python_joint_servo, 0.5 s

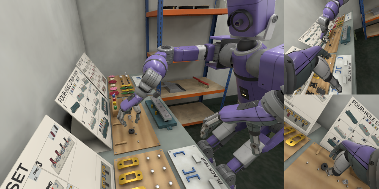R joints 122 15 -98 79 -124 67 -108, 644 11 66, 0 0 -100, 100 2 0, 38, tips 15 20 124, 23 73 125, 6 73 126, -10 40 66. L joints 14 86 35 117 112 -73 -28, 411 315 186, 0 -1 -100, -59 81 -1, 96, tips 15 12 123, 21 -106 124, 4 -106 125, -13 -107 122. Torso joints 350. Base. Camera 696 554 478, -18 -88 -45, -98 21 -3
right.servo_j([2.124, 0.269, -1.715, 1.384, -2.163, 1.177, -1.878])
right.gripper.move(0.038)
right.move_thumb(0.015, 0.020, 0.124)
right.move_index(0.023, 0.073, 0.125)
right.move_middle(0.006, 0.073, 0.126)
right.move_ring(-0.010, 0.040, 0.066)
left.servo_j([0.245, 1.504, 0.604, 2.047, 1.949, -1.277, -0.483])
left.gripper.move(0.096)
left.move_thumb(0.015, 0.012, 0.123)
left.move_index(0.021, -0.106, 0.124)
left.move_middle(0.004, -0.106, 0.125)
left.move_ring(-0.013, -0.107, 0.122)
torso.move(0.350)
base.move(0.000, 0.000, 0.000)

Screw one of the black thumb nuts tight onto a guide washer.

right.servo_j([2.070, 0.259, -1.742, 1.360, -2.215, 1.133, -1.851])
right.gripper.move(0.037)
right.move_thumb(0.015, 0.021, 0.124)
right.move_index(0.023, 0.072, 0.125)
right.move_middle(0.006, 0.072, 0.125)
